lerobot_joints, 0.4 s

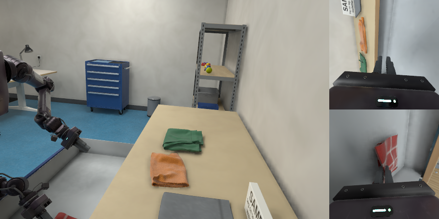R joints 13 26 -81 88 54 -52 -52, 432 -96 696, 72 -12 -69, 69 0 72, 5. L joints -21 65 -43 128 41 -36 -49, 411 248 856, 84 0 -55, -55 0 -84, 11. Torso joints 746. Base. Camera 920 -741 1417, -11 95 -29, 99 14 6
{"right_j1.pos": 13.1, "right_j2.pos": 26.4, "right_j3.pos": -81.2, "right_j4.pos": 88.3, "right_j5.pos": 53.7, "right_j6.pos": -52.0, "right_j7.pos": -51.9, "right_grip.pos": 4, "left_j1.pos": -21.3, "left_j2.pos": 64.6, "left_j3.pos": -42.9, "left_j4.pos": 128.4, "left_j5.pos": 41.4, "left_j6.pos": -36.3, "left_j7.pos": -49.4, "left_grip.pos": 10, "t1.pos": 746.1, "forward.pos": 0.0, "left.pos": 0.0, "turn_left.pos": 0.0}

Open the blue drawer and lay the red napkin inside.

{"right_j1.pos": 12.6, "right_j2.pos": 25.9, "right_j3.pos": -80.5, "right_j4.pos": 86.6, "right_j5.pos": 51.8, "right_j6.pos": -51.1, "right_j7.pos": -50.3, "right_grip.pos": 0, "left_j1.pos": -21.3, "left_j2.pos": 64.6, "left_j3.pos": -42.9, "left_j4.pos": 128.4, "left_j5.pos": 41.4, "left_j6.pos": -36.3, "left_j7.pos": -49.4, "left_grip.pos": 10, "t1.pos": 746.1, "forward.pos": 0.0, "left.pos": 0.0, "turn_left.pos": 0.0}
